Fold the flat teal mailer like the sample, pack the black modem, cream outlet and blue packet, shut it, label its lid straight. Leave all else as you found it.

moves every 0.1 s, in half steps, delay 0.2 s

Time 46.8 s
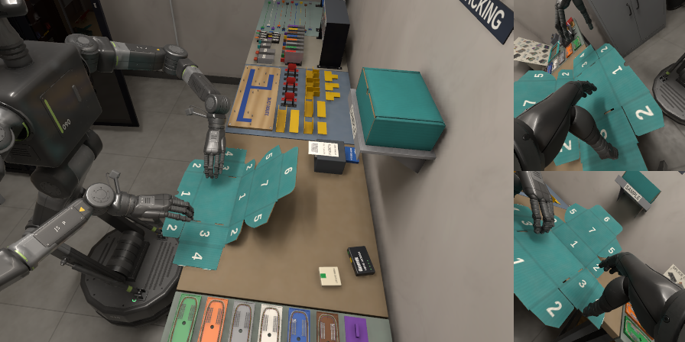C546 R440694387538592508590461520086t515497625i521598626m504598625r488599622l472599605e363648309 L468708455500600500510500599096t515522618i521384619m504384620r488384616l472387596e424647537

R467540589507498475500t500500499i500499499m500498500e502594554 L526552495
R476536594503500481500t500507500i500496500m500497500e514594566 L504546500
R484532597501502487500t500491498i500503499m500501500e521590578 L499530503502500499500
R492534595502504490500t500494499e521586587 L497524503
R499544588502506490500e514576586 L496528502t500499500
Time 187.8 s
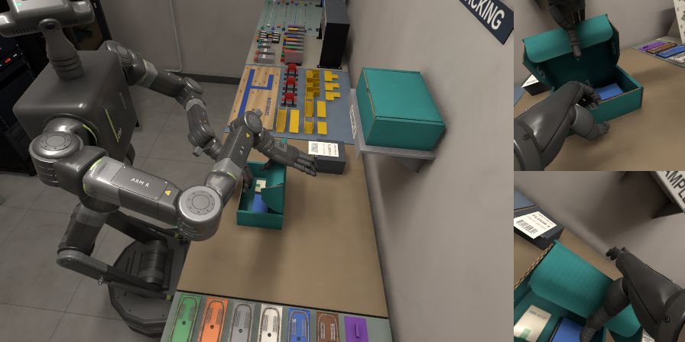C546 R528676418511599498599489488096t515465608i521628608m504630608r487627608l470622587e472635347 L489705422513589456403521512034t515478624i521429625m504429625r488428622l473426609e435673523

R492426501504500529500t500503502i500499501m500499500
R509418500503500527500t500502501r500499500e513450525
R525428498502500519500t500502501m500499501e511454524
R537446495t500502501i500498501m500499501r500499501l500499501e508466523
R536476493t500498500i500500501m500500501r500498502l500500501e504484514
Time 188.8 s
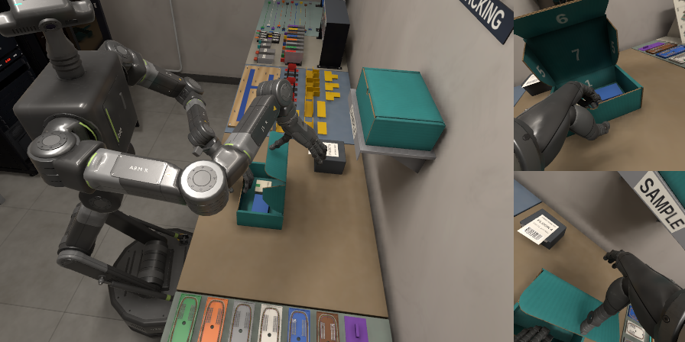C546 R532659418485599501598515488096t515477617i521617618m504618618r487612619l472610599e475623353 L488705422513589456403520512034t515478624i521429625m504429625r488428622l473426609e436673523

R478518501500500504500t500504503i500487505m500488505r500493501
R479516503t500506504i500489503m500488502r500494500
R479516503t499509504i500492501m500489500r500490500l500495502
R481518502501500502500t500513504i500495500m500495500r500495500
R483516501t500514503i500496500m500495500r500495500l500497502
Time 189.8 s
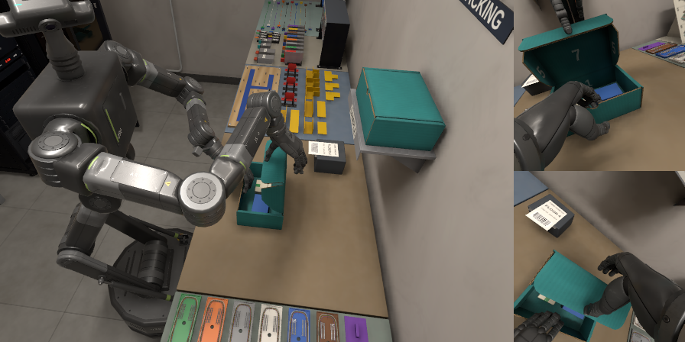C546 R523668419481598502597519488073t516501624i520589626m504588625r488591622l473603603e473629350 L488705422513589456403521512034t515478624i521429625m504429625r488428622l473426609e436672523

R491506500499500498500t500498500i501492500m500490500r500492500
R489504500498500496500t500502500i500500499m499500500r500496500l499498501
R487506501501500502500t500506500i500499500m500502500 L502494499
R489510500502500514500t500508500l499498501 L508486499
R489512500502500514500t500509500i500497500m500498500r500498500l500498501 L508466499
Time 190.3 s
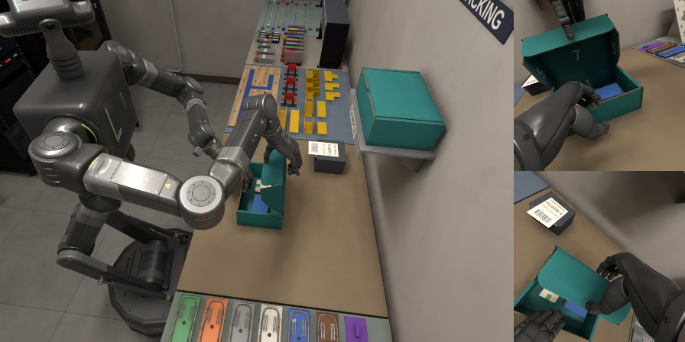C546 R521670419481598502597519488062t515507624i521583625m504584625r488581622l473599605e473630350 L489704422513589456403521512034t515478624i521429625m504429625r488428622l473426609e436672523

R487512501501500502500t500507500i500496500m500497500r500496500l500498501 L502442499
R479510503498500486500t500506500i500496500m500496500r500496500 L485440520499500492500
R469510503497500473500t500506500i500496500m500496500r500496500l499499500 L460468559498500475500e448492565
R463514505495500469500i500496500m500496500r500496500 L455496592495500463500e404494595
R463516505495500469500t500506500r500499500l500499501 L467508609493500459500e382486600
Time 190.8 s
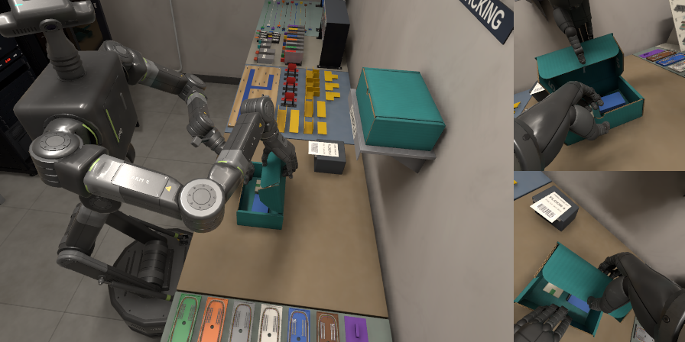C546 R517673419484599502598516488050t515515624i521579625m504580625r488578622l473595607e472632348 L487694427520587455405528512034t515478624i521429625m504429625r488428622l473426609e434669529

R467516504496500471500t500506499i500496499m500497499r500499500l500498501 L487514615494500461500e378476591
R470516502497500473500t500507499l500499500 L499518616495500463500e382472574
R473518503498500475500i500495499l500497501 L521514602501498469500m500499500e416476548
R473520503497500473500l500499500 L554504583509492476500e468482523
R475522502497500473500 L584494566513486481500e510490502
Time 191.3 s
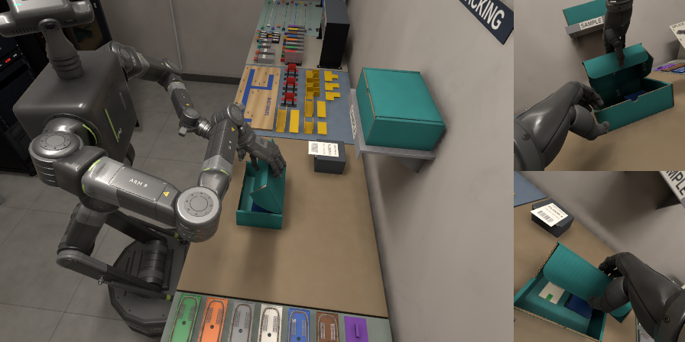C546 R511677421509600499599491488047t515516624i521578625m504578625r488577622l473589609e471636345 L486697455547574453419558510034t515478624i521429625m504429625r488428622l473426609e406663549

R475524502497500473500 L599490557515484485500
R477524502498500475500 L602492549515484485500t500501500i500499500r500499500l500499500
R477524502496498476500 L603494544517482484500
R478524501496498476500 L608494536518480481500i500499500m500499500r500499500e546522466
R478526501498500477500 L610496526518480481500r500499500e555526456
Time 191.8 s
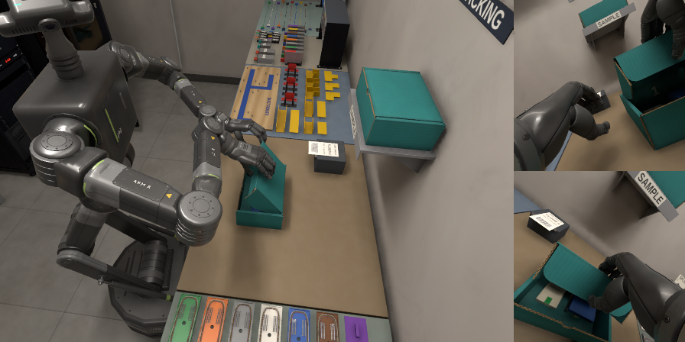C546 R506682421532595496594467489046t515517624i521577625m504578624r488577622l473587610e470641347 L511695471563571469427568508036t515479624i521428625m504428625r488427622l473425609e412664547

R485520500499500483500 L611500510517482479500e560534443
R491512500m500498501r500498500 L613504498515484480500e562540427
R497504499499500498500 L603512490511488480500t500498500i500501500r500501500l500501500e553540422
L580522489503494483500t500492499i500504500m500502500e540536428
R499502498500500500500 L551526491501498488500t500498500i500501500m500501500
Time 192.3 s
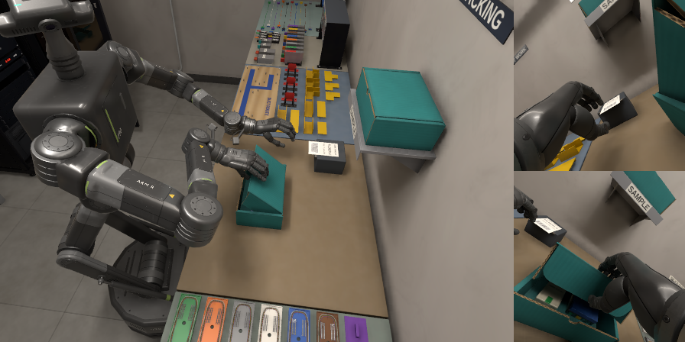C546 R503685421544590494589456489045t515517624i521577625m504577625r488576622l473587610e469644349 L540696475578562488439579508036t515478624i521428625m504427625r488427622l473425609e427672532

L521514493t500492499i500504500m500503500r500501500
L503502497t500504501i500499500m500501500
hold
Lm500499500
hold
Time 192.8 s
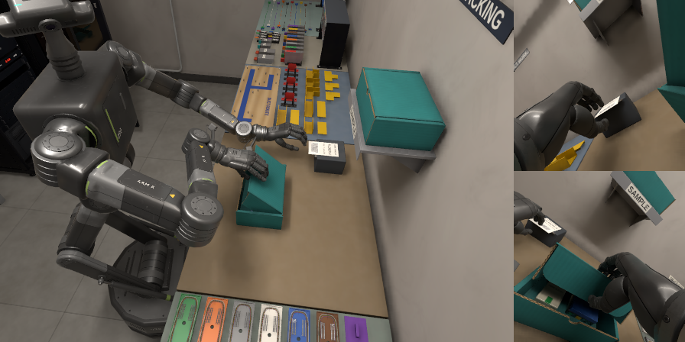C546 R503685421544590494589455489045t515517624i521576625m504577626r488576622l473587610e470645349 L547699474581558489443582508031t515476624i521430625m504429625r488428622l473426609e430675525

Ri500498501r500498499
hold
L498500496
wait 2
Rr500499500
hold
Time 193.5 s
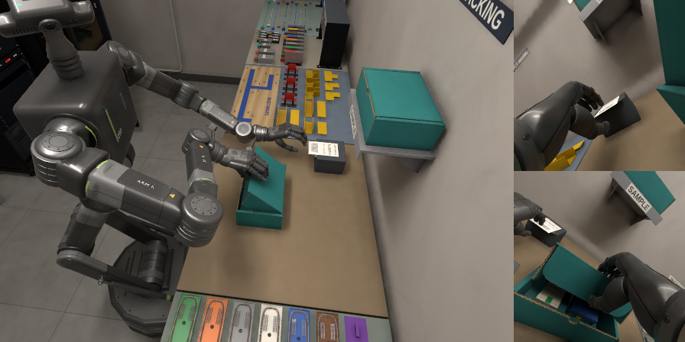C546 R503685421544590494589456489046t515517624i521577626m504577625r488575621l473587610e470645349 L547699474581558489443582508034t515478625i521429625m504429625r488428622l473426609e430676524

R497504499501500497500
R487516499498500486500e499510513
R477532502496500471500t501505499e498524525
R475538502495500465500e496534530
R478536501497500469500i499497499r500499500e493534529
R485520500499500487500t501504500m500498499
R489504500501500508500
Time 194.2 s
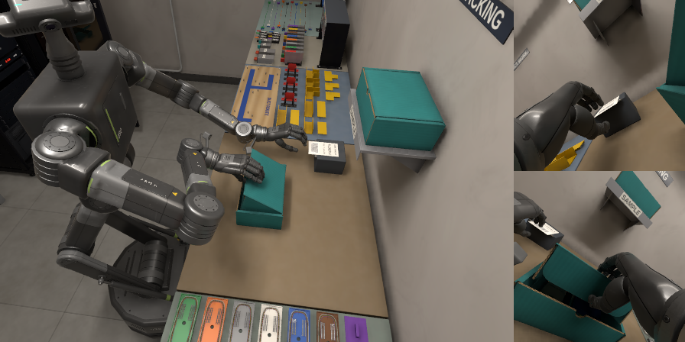C546 R500691422560579492579439491045t515517624i521577626m504578626r488576621l473587610e469650354 L547700474581558489443582508034t515478625i521429625m504428625r488428622l473426609e430676524

R493494499504500520500t500506500i500495500m500496499 L497496499
R493492499504500524500t500505500i500496500m500497500r500499500l499503499
R493492499504500529500t500501500i500499500m500499500r500499500l500501500
R494494501505500531500t500499500i500500499m500501500r500501500l501500500
R494496501506500533500t500499500i500501500l500501500e500488485
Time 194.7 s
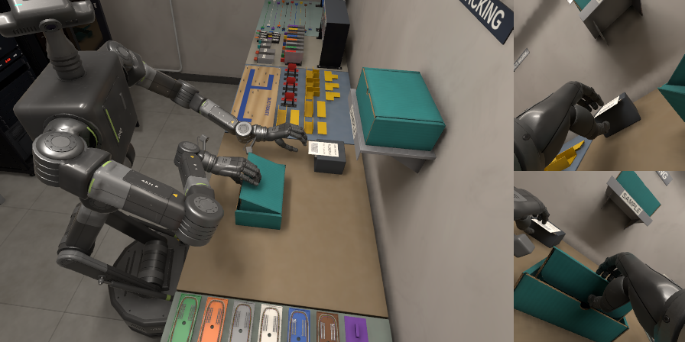C546 R498692422552585493584448489046t516517624i521578626m504578626r488576621l473587610e468650352 L547699474581558489443582508034t515478625i521429625m504428625r488428622l473426609e430676524

R491498500505500535500r500501500
R489502500504500533500t500500499i500501500m500499500r500502500l500502499
R487510499505500531500t500497500i500502500m500501500r500504500l500504499
R487518499506500528500t500492500i500508500m500506500r500510500l499509497
R489522500504500524500i500506500m500506499l499508497
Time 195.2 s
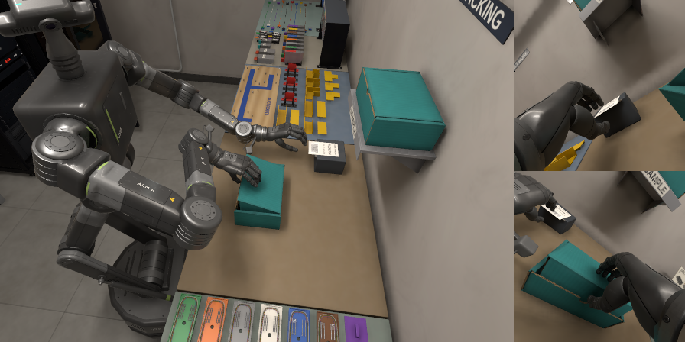C546 R495692422525597497596475488051t515515624i521580625m504582626r488578621l474587610e468648348 L547699474581558489443582508034t515478625i521429625m504428625r488428622l473426609e430675524

R494522501502500519500t500495500m500504499
R496520500502500514500
R499514498l500499501e500500496
R499510498502500504500l500497502
Rm501499500
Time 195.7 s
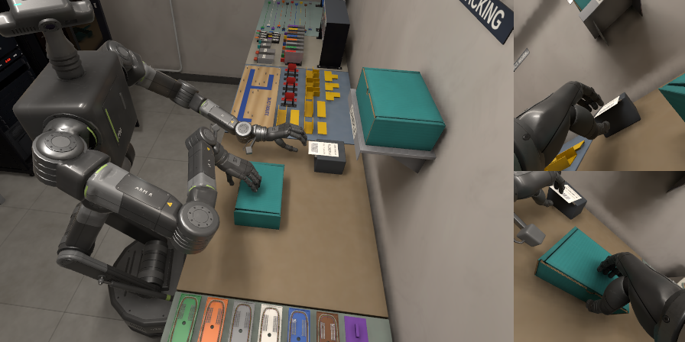C546 R493698423508600499599492488066t515508624i521587625m504589625r488587621l473595607e467650347 L547699474581558489443582508034t515478625i521429625m504428625r488428622l473426609e430676524

R497498499m501499501l500496501
R497472499
R499442498502496504500t500501500i500498500m500497501r500499500l500497501
R502434490507478506500t500504500i500498500m499500500
R506446480512460508500t500509500i500495500m500499500r500498500l500498500e482458420
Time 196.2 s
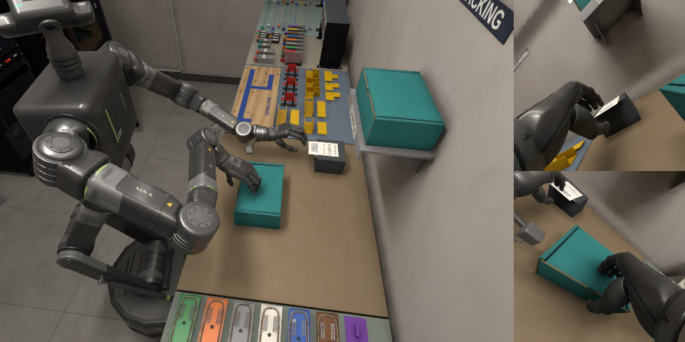C546 R493695423507600500599494488065t515507624i521587625m505588625r488587621l473589609e468648346 L547699474581558489443582508034t515478625i521429625m504428625r488428622l473426609e430676524

R511460465517450510500t500502500i500498500m500499500e463458396
R515466450517448510500t500506500i500496500m500496500r500498500l500498500e449460389
R523472433517448510500t500497500i500501500l500499500e435460387
R529476422517446510500t500498500i500499500r500498500l500498500
R535480410519448509500i500501500m500498500
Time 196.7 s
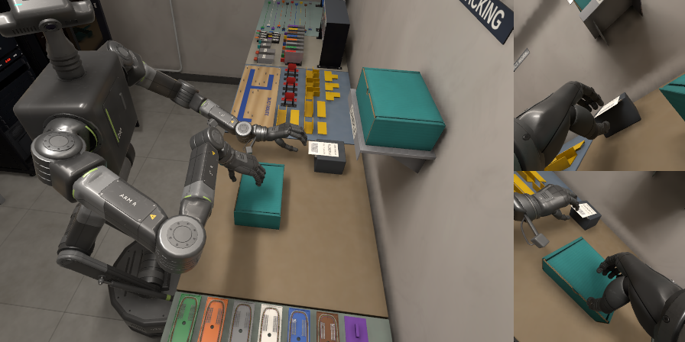C546 R495684415496599512597501525054t515514624i521582625m504585625r488584621l473586609e458637322 L547699473581558489443582508034t515478625i521429625m504428625r488428622l473426609e430676524

R536484403519452509500t500501500i500499500m500498500r500498500l500499500
R539488400517456508500t500505500i500498500m500499500
R538490402514460507500t500501500i500499500m500499500l500499500
R530494419511466506500m500499500
R522496436509474505500
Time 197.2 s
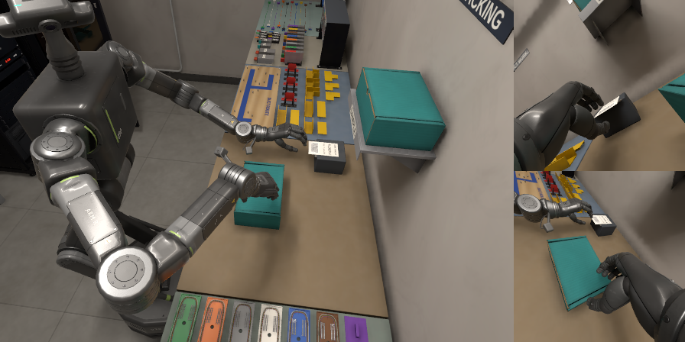C546 R504680392481596521578502563053t515514624i521581625m504582626r488582621l473584609e444632306 L547699473581558489443582508034t515478625i521429625m504428625r488428622l473426609e430676524

R510498467505484502500
R500498489
hold
hold
hold
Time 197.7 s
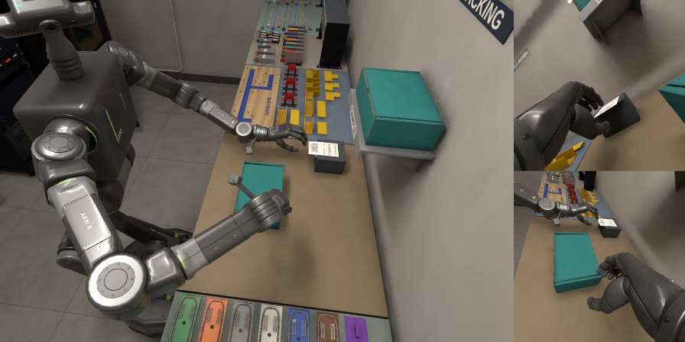C546 R508679380475594523567500574054t515513624i521581625m504581626r488582621l473583609e442633306 L547699473581558489443582508034t515478625i521429625m504428625r488428622l473426609e430676524

R499498503 L513498499t500499500m500501500r500501500l500501500
L529500496t500497500i500502500m500502500r500503500l500502500
L539498494t500495499i500501500m500501500r500502500l500503500
L539498494t500490498i500504500m500502500r500502500l500503500
L533496496t500499500i499500500m499500500
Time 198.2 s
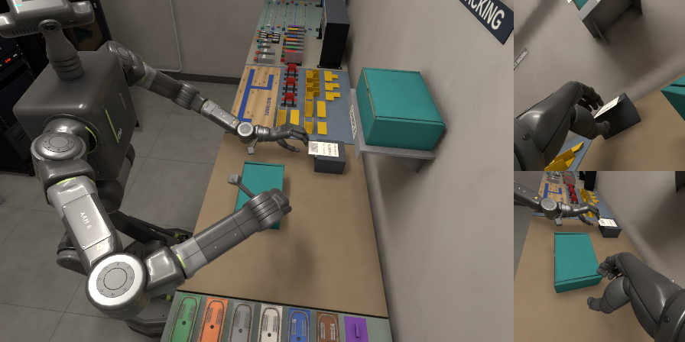C546 R508679381475594523567500574054t515513624i521581625m504581626r488582621l473583609e443633306 L550700473581558489443582508031t515476625i521430625m504430625r488430622l473427609e434676521

L523496498t500494499i500503499m500502499r500501500
L511498500t500504501i500501500m500502500
Lt500498500i500502500m500501500
Lt500504501i500500501
Lt500499500i500501500m500502500r500503500l500503500
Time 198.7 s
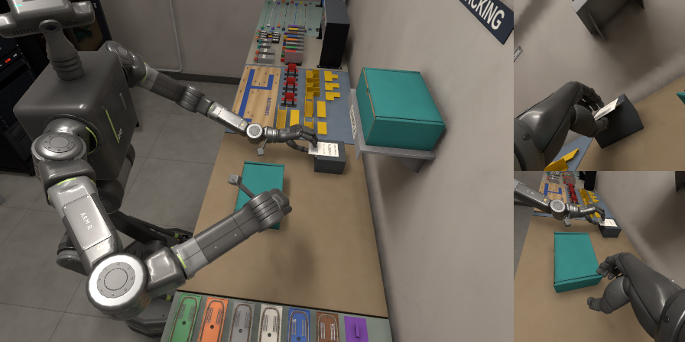C546 R508679381475594523567500574054t515513624i521581625m504581626r488582621l473583609e443633306 L557700472581558489443582508023t515471624i521433625m504432625r488432621l473429609e438675517

Lt500497500i500504500m500504500r500505500l500505500
Lt500496500i500505500m500504500r500505500l500505500
Lt500497500i500504500m500504500r500505500l500505500
Lt500497500i500505500m500504500r500505500l500505500
Lt500497500i500505500m500504500r500505500l500505500
Lt500497500i500505500m500504500r500505500l500505500
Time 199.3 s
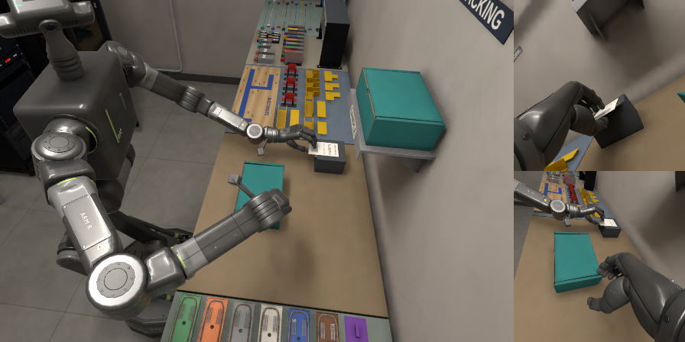C546 R508679381475594523567500574054t515513624i521581625m504581626r488582621l473583609e443633306 L557700472581558489443582508015t515468624i521438625m504437625r488438622l473436609e438675517

Lt500497500i500505500m500504500r500505500l500505500
Lt500496500i500505500m500504500r500505500l500505500
Li500505500m500504500r500505500l500505500
Lt500496500i500501500m500505500
L498498501t500501500m500505500
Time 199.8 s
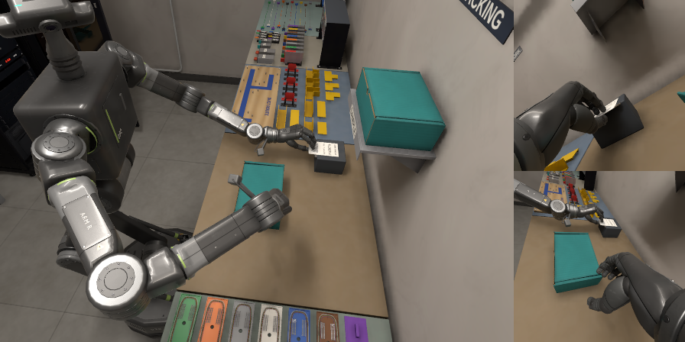C546 R508679381475594523567500574054t515513624i521581625m504581626r488582621l473583609e443633306 L557700472581558489443582508004t515463624i521445626m504444625r488446622l473444609e438675517

Lt500496499i500504499m500500499r500503500l500503500
Lt501487495i499509497m500501498r500504500l500503500
Lt502479492i499512496m501503498r500503499
Lt502477491i499512495m501504498r501505498
L498500501t502480492r501506497
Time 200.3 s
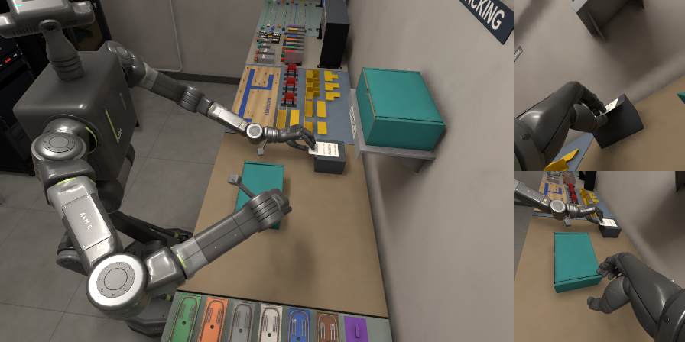C546 R508679381475594523567500574054t515513624i521581625m504581626r488582621l473583609e443633306 L557699472581557490443582508000t515462624i521447626m504446624r487449623l473449609e438675517

L496498502t502482493i499513494m500505498l500501500
L492492501498500501500
L486486504
L479478503i498512495
L464464507499500498500
